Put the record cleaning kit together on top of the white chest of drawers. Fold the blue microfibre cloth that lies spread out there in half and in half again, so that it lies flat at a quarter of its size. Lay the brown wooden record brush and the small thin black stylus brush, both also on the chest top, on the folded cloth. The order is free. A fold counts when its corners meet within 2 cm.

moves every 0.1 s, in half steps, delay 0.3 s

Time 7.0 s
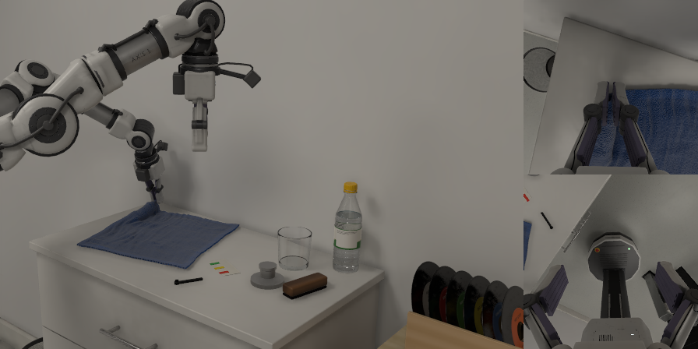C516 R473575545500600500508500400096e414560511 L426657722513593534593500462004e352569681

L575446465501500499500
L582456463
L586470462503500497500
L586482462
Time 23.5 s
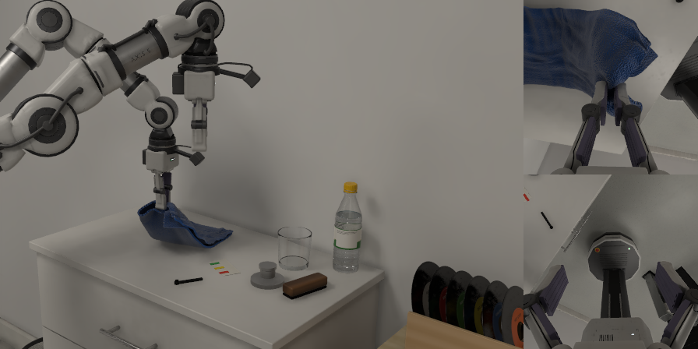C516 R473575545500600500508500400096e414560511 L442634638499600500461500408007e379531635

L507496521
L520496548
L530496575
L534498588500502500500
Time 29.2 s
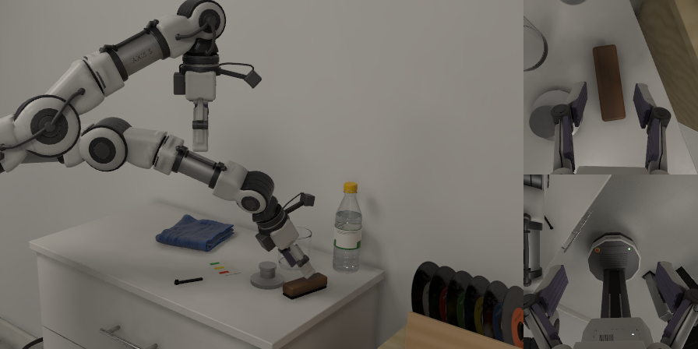C516 R473575545500600500508500400096e414561511 L523654595547584526548500412055e421585586

L496510499
L494530497
L493546499
L493550499
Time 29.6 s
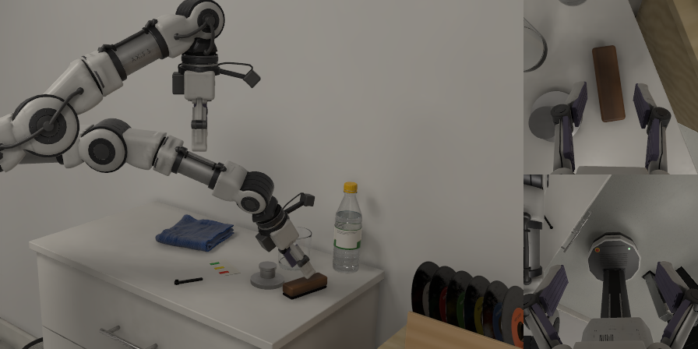C516 R473575545500600500508500400096e413560511 L523655594547584526548500412055e421586586

L493536499
L493516499
hold
hold
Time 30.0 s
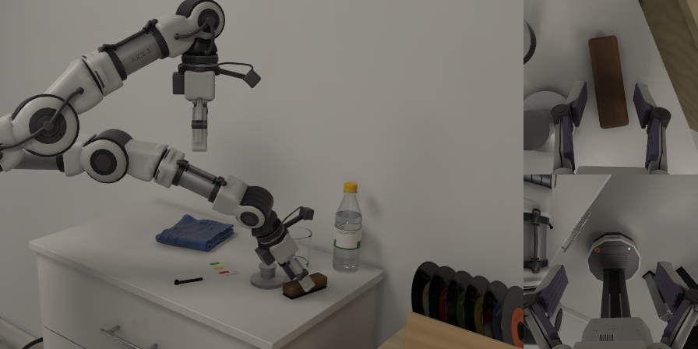C516 R473575545500600500508500400096e413560511 L523664594547584526548500412055e422592586

L494498500500500500484
hold
hold
hold
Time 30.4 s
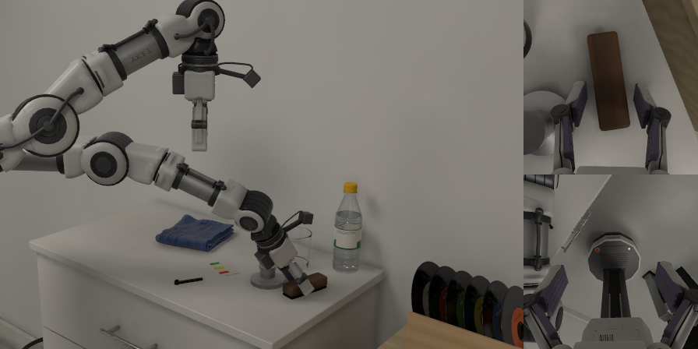C516 R473575545500600500508500400096e413560511 L523665594547584526547500412055e422593586

L493496499500500500481
hold
hold
hold
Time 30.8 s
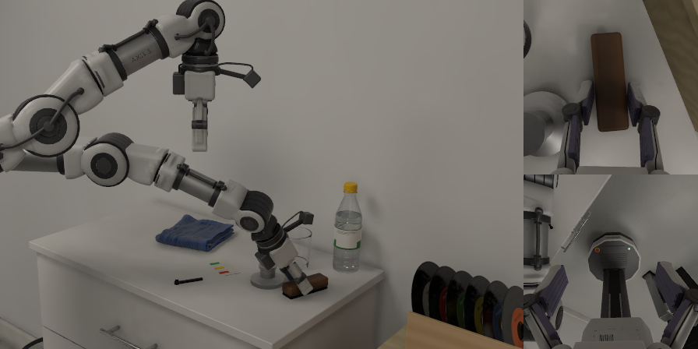C516 R473575545500600500508500400096e414560511 L523665594547584526547500412036e422594586

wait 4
L492496500
L490496499
hold
hold
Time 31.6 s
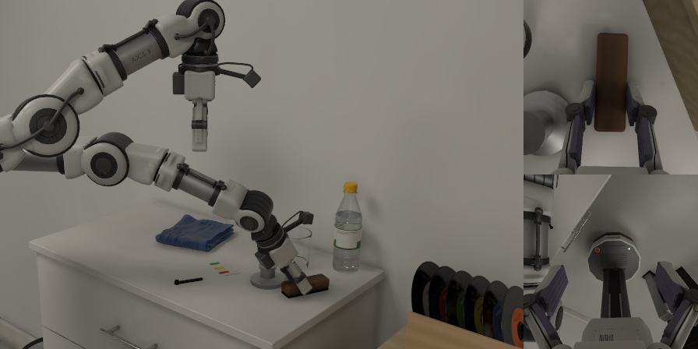C516 R473575545500600500508500400096e413560511 L523665594547584526547500412034e422593586

hold
hold
L493476501
L489450503
L475422506
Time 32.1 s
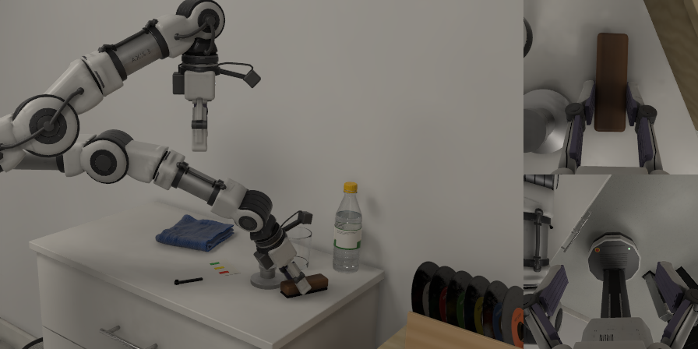C516 R473575545500600500508500400096e413560511 L522665594547584526547500412034e422592586

L452414509
L421426511
L397448516
L383466521
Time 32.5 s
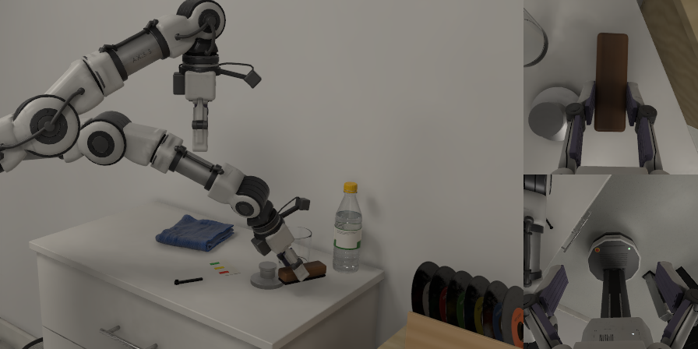C516 R473575545500600500508500400096e413560511 L520655595548584526547500412034e421582586

L387474531500504503500
L402482552500516503500
L419490572501530501500
L431498586501538501500
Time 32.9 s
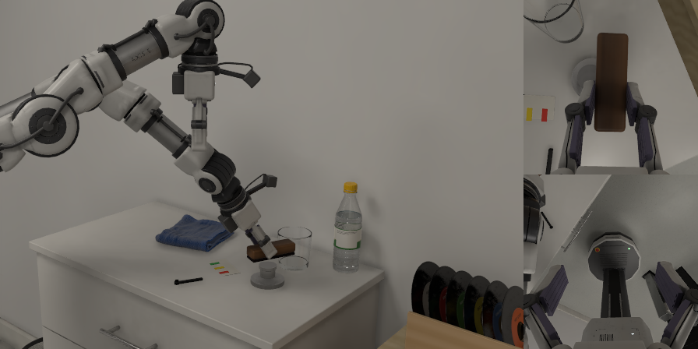C516 R473575545500600500508500400096e413560511 L501645599549584525547500412034e411555584

L432502593500540500500
L432502593499540501500
L432500588500538500500
L442500575501534501500
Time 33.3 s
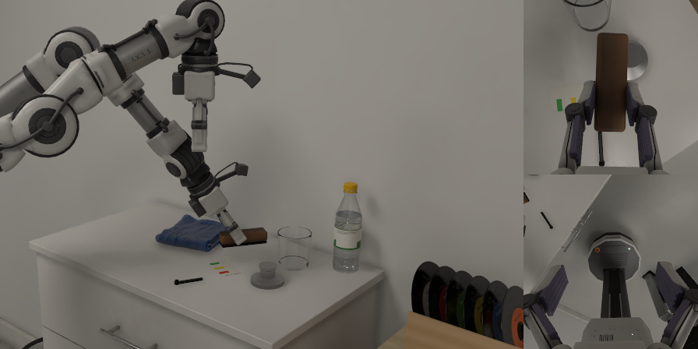C516 R473575545500600500508500400096e414560511 L486643613552584515528500404034e403541597

L449502565501528501500
L456502558501526501500
L452502571501528501500
L445502586500532503500
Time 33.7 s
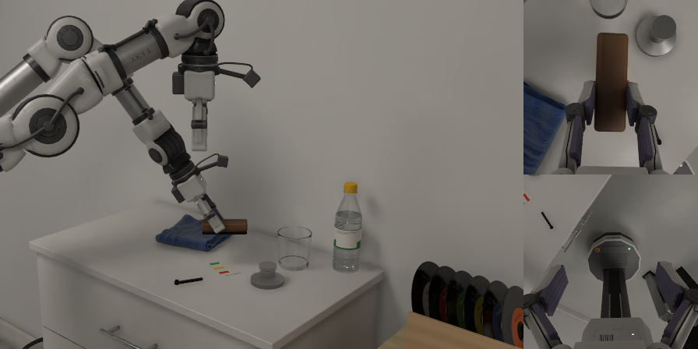C516 R473575545500600500508500400096e414561511 L473643632555584500500500400034e391538630

L438504599499534501500
L438504605500534500500
L439508603503534500500
L441512599504534501500
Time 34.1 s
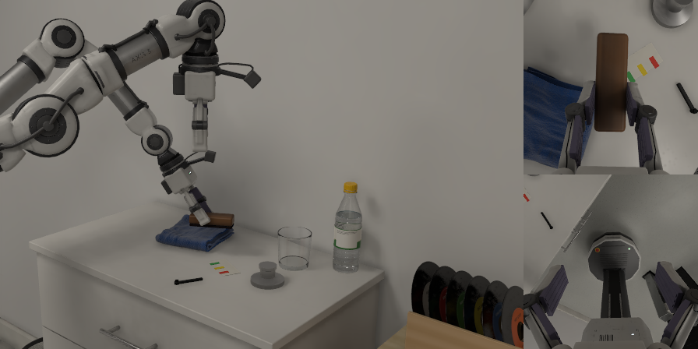C516 R473575545500600500508500400096e414560511 L465644645553584490483499401034e381542648

L451534578504524501500
L462562555503512500500
L476568530
L487556513
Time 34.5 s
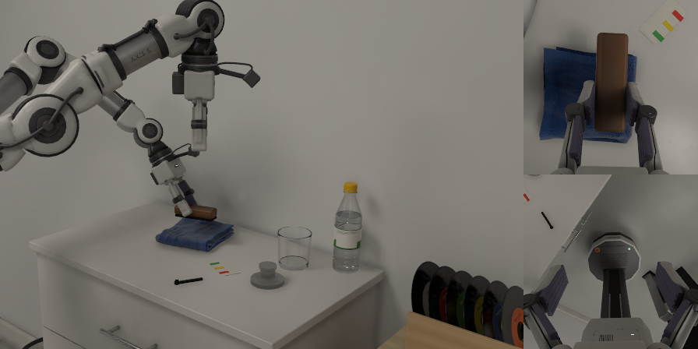C516 R473575545500600500508500400096e414561511 L453648667550584477460499408034e360557673

L494528503
L494510497501500501500
hold
hold
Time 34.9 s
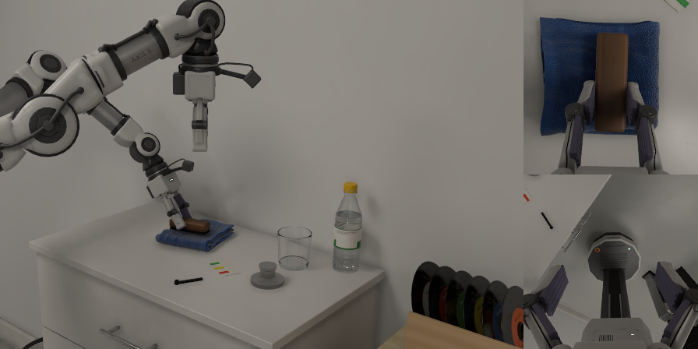C516 R473575545500600500508500400096e414560511 L450659672550584477459500409034e361563675

L496496499
hold
hold
hold
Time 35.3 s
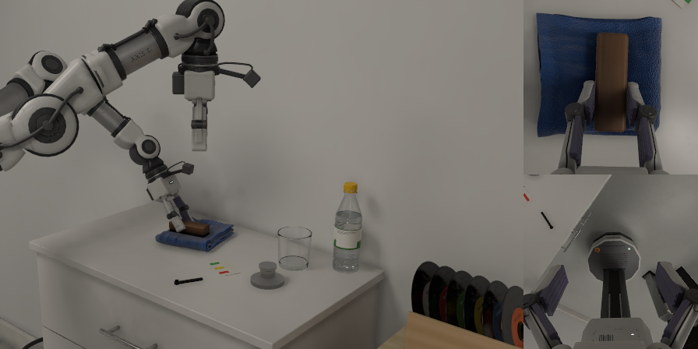C516 R473575545500600500508500400096e414560511 L450660672549584477459500409034e362564675

hold
L497494494
hold
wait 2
L494496497500500500510
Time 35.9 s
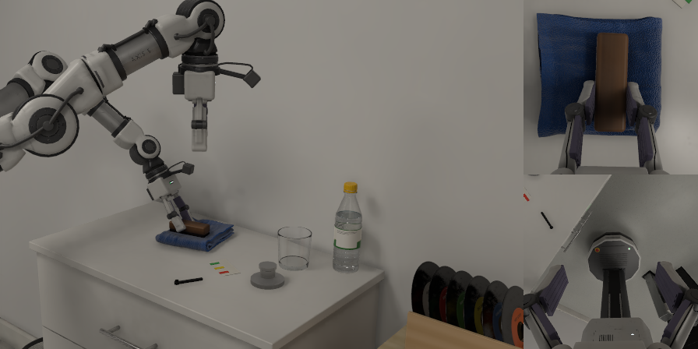C516 R473575545500600500508500400096e414561511 L450660672549584477459500409034e362564675

hold
L496496499500500500517
hold
L497496497
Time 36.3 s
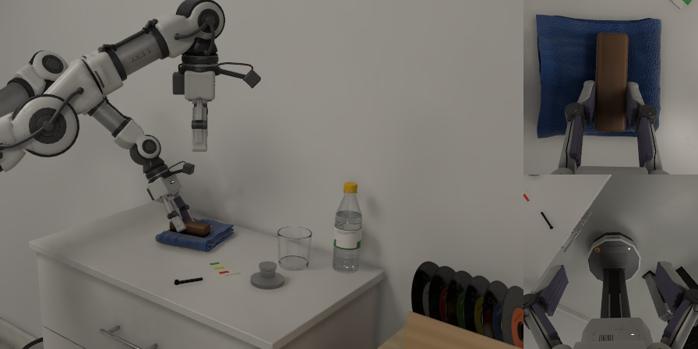C516 R473575545500600500508500400096e414561511 L450660671549584477459500409034e362564675

L496480496
L496458496
L496436487501496501500
L499428476501492504496
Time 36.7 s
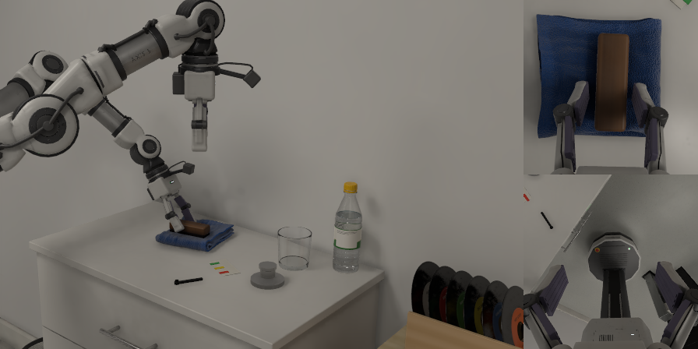C516 R473575545500600500508500400096e414561511 L450660671549584477459500409051e363564675

L501444459500484511500
L506470443499476518496
L507494434500470523500
L508500429501468524497
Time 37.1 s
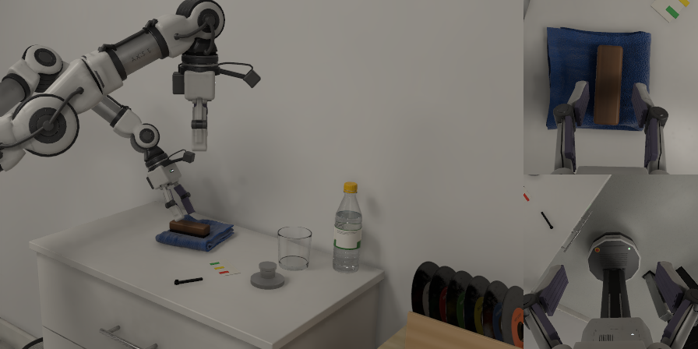C516 R473575545500600500508500400096e414561511 L451648669548585479462499408047e359556673

L507502428500468523500
L506502426500468523497
L506502426499468521500
L506502426497468523496
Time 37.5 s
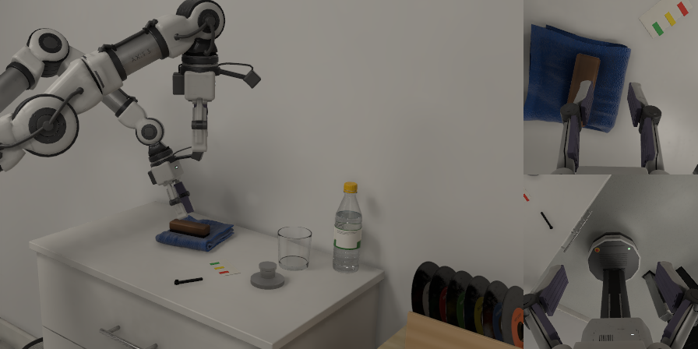C516 R473575545500600500508500400096e414560511 L453647658539591488479496402040e369548663

L507502428497470523500
L508502426500470523497
L508500426500468523500
L507500425500468523497
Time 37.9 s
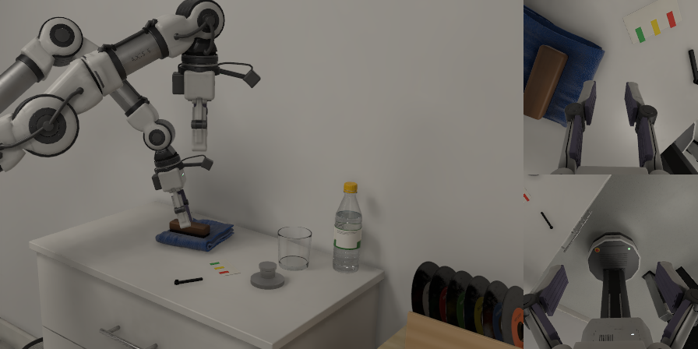C516 R473575545500600500508500400096e414561511 L454647644527596495502494400033e382540645

L508502426499468521500
L508506426499470521500
L510516425497478517500
L513528419497488508500
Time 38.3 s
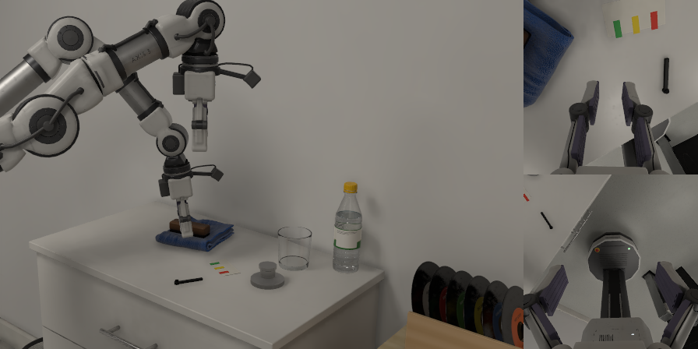C516 R473575545500600500508500400096e414560511 L456648629512599500524497403027e393538625

L511534424497494503500
L508530438
L504518465
L500506486499502499500
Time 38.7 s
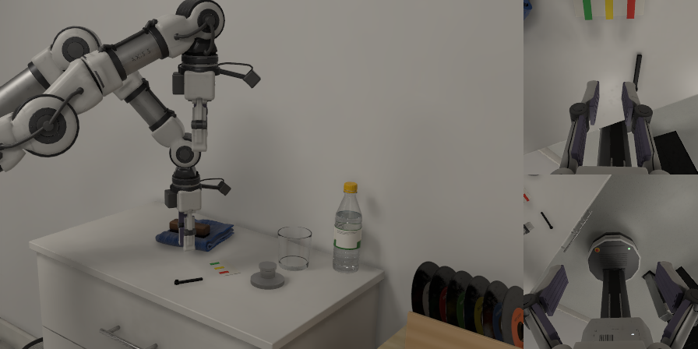C516 R473575545500600500508500400096e413560511 L459652614500600500540501408027e402542609

hold
hold
hold
hold
